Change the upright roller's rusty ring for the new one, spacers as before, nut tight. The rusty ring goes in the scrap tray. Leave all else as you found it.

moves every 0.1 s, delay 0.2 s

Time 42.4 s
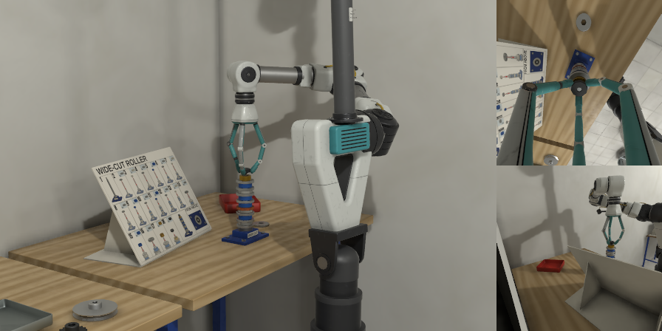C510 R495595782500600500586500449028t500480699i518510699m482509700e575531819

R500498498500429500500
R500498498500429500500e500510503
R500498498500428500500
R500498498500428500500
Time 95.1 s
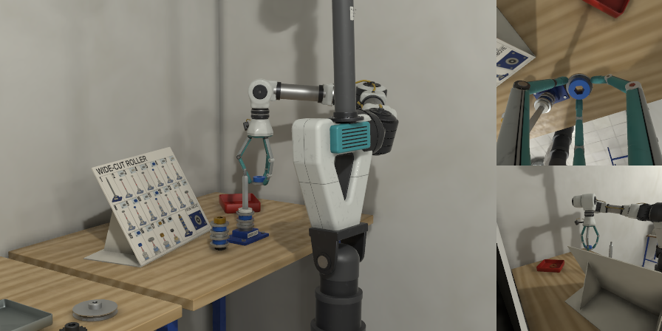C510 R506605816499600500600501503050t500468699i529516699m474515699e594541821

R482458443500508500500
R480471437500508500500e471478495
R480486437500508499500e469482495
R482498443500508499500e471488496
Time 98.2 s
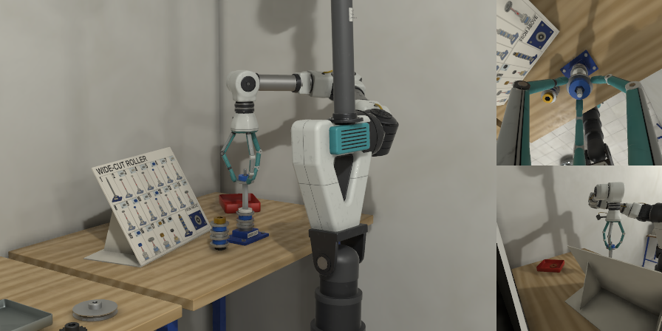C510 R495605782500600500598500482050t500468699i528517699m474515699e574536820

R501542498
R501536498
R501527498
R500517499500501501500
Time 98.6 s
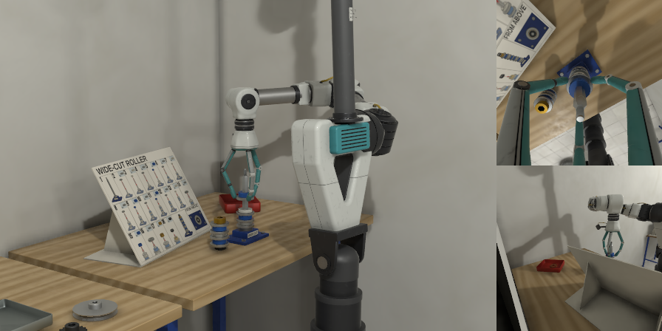C510 R495618782501600500598499482050t500468699i528517699m474515699e574541821

R500508499
hold
R500500498
hold
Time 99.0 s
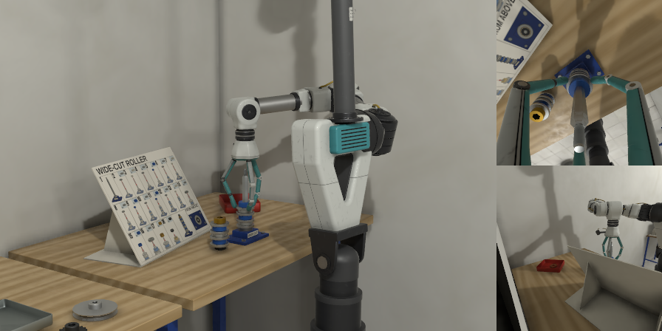C510 R495623782500600500598500481050t500468699i528517699m474515699e574544822

hold
Rt500504499i493496498m507496498
Rt500501500i500500501m500500501
Rt500499500i501500500m499501500
Rt500498500i501501500m499501500
Rt500498500i501501500m498501500
Rt500497500i502501500m498501500
Rt500495500i505503500m493504500
Ri504502500m494503500
Rt500497501
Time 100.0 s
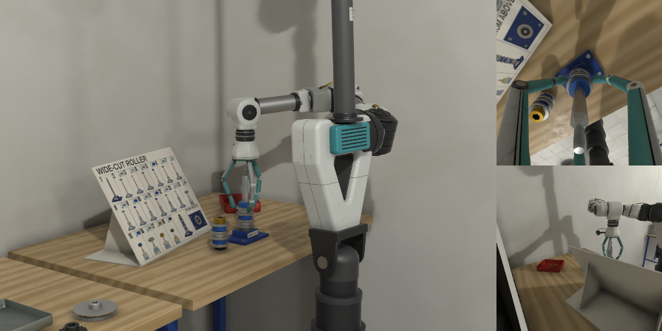C510 R495623782500600500598500481058t500464699i531518699m471517700e574544822

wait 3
R500498499
R500496499
R500487499
R500473498
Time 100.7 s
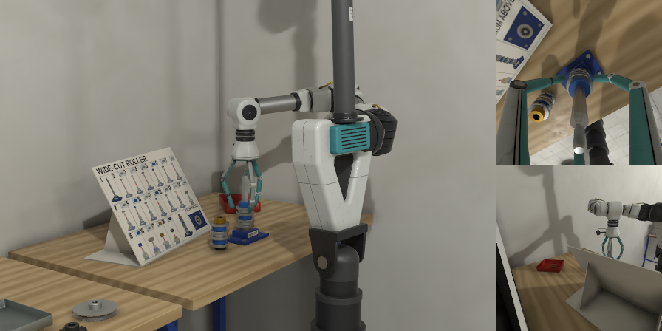C510 R495623782500600500598500481067t500460700i534520699m466520700e574544822

R500456498
R500441498e504473494
R500434498e504471493
R499432498
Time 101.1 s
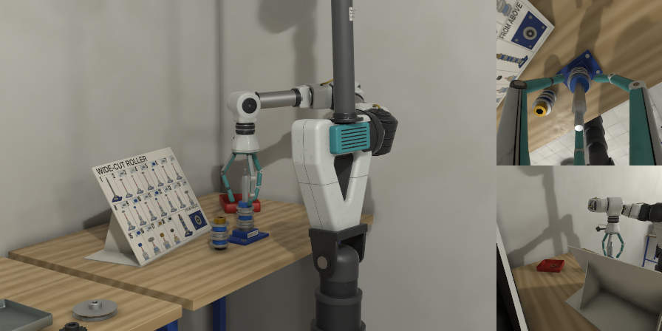C510 R495614782499600500598501481067t500460700i534520699m466520700e575539821

R497441493
R492454486500499499500
R483470472
R472485458501498499500
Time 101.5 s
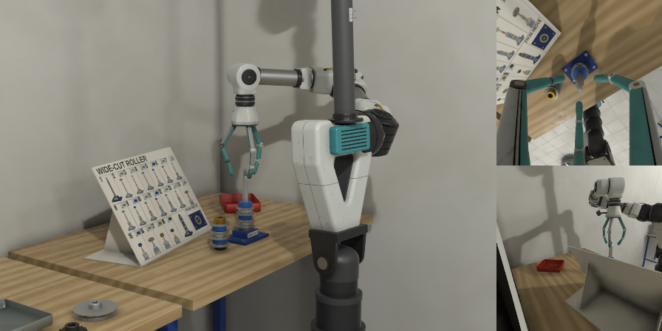C510 R495593781499600500598501481067t500460700i535520699m466520700e574530818

R465502449e451487486
R464518445
R468533450500499501500
R474547459
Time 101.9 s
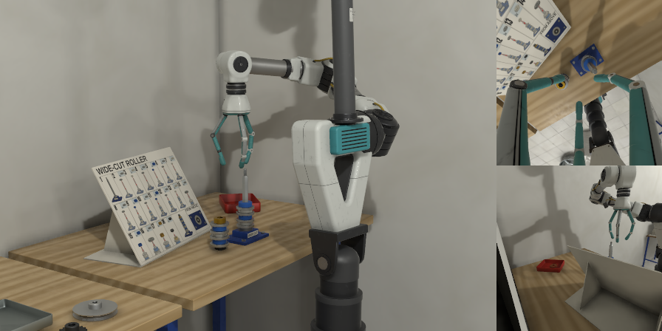C510 R486589768500600500599500483067t500460700i535520699m466520700e558525813

R481557470499498501500
R488561480
R494554488
R497542493500499501500
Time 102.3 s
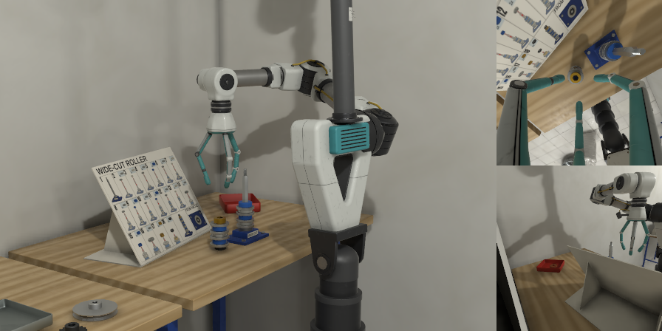C510 R477605755500600500599500485067t500460700i535520699m466520700e545531811

R499526497
R500513498
hold
hold
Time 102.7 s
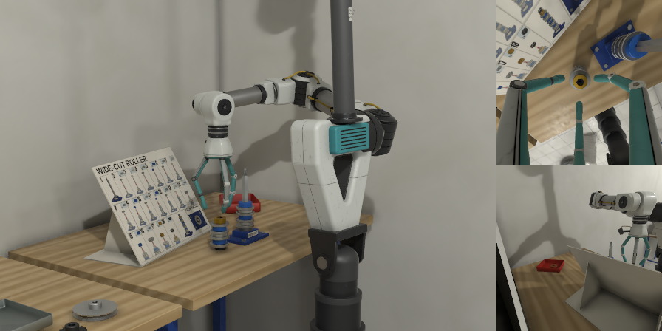C510 R476618753500600500599500486067t500460700i535520699m466520700e543537811

hold
R500503499
R500509499
R501520499e498509500
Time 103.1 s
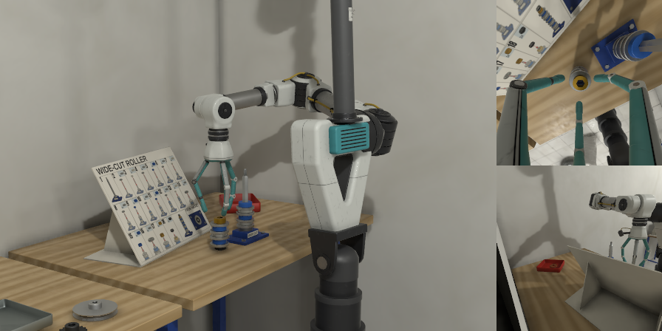C510 R476619753499600500599501486067t500460700i535520699m466520700e543537811

R501530499e498513502
R501538498500499500500
R500541498
R500542498
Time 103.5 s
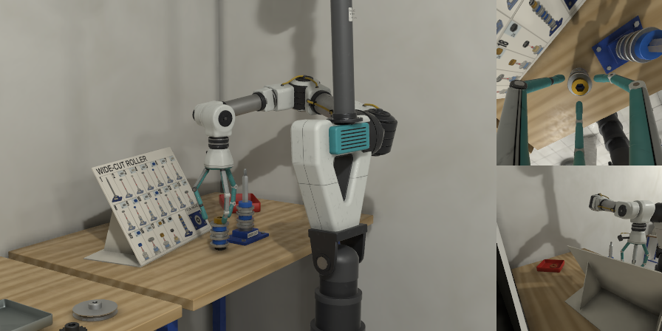C510 R476628753500600500599500486067t500460700i535520699m466520700e541541812

R500539499
R500531498
R500522499
R500512499
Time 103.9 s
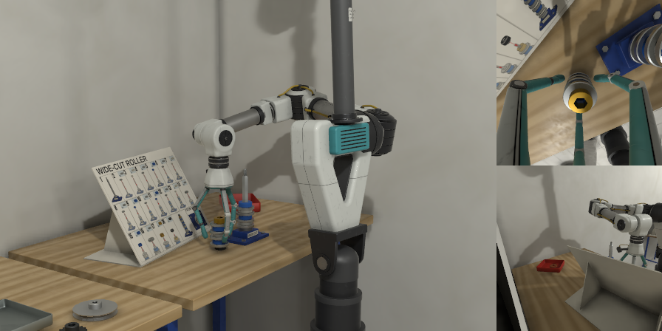C510 R476641753500600500599500486067t500460700i535520699m466520700e540548812

hold
hold
hold
R500499498
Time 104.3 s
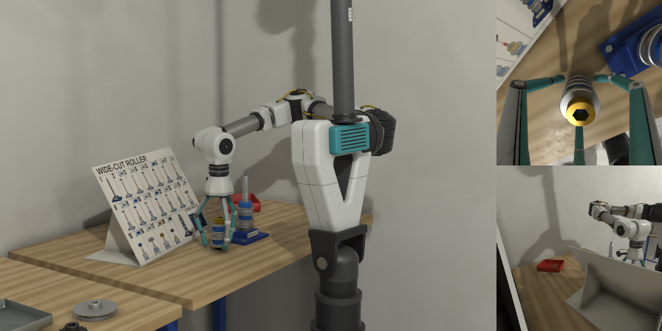C510 R476645753500600500599500487067t500460700i535520699m466520700e539550812

hold
Rt500505500i496498501m504497500
hold
Rt500506500i496497500m504498500
Rt500506500i495497500m505498500
Rt500506500i495497500m505498500
Rt500501500i495497500m505497500
